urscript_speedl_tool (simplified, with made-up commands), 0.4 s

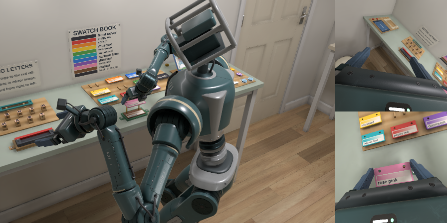R -110 853 1404, -34 79 51, 83 0 56, 99. L -310 619 821, -82 48 32, 27 -17 95, 110. Base. Camera 934, 4 54 84, 100 -7 0

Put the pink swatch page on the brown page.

right: speedl(in_tool([-0.006, 0.000, 0.004, 0.00, 0.00, 0.00]), a=5)
right: rq_move(56)
left: speedl(in_tool([0.000, 0.000, 0.000, 0.00, 0.00, 0.00]), a=5)
left: rq_move(0)
set_base([0.000, 0.000, 0.000])
